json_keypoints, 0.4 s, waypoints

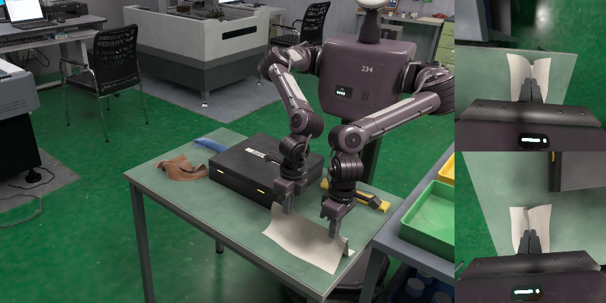R 587 -13 88, 0 0 -100, -99 15 0, 2. L 611 142 89, 0 0 -100, 99 -15 0, 2. Base. Camera 1462 352 797, -73 -49 -48, -56 83 1
{"right": {"points": [586.9, -12.2, 207.8, 598.0, -14.3, 87.8, 576.1, -11.0, 87.8]}, "left": {"points": [610.4, 141.9, 208.7, 621.7, 140.0, 88.8, 599.9, 143.3, 88.7]}, "base": [0.0, 0.0, 0.000]}

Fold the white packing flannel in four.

{"right": {"points": [586.5, -11.6, 240.1, 597.1, -13.5, 120.1, 575.9, -10.3, 120.1]}, "left": {"points": [609.6, 141.4, 241.2, 620.2, 139.8, 121.2, 599.4, 142.9, 121.1]}, "base": [-0.1, 0.0, 0.000]}
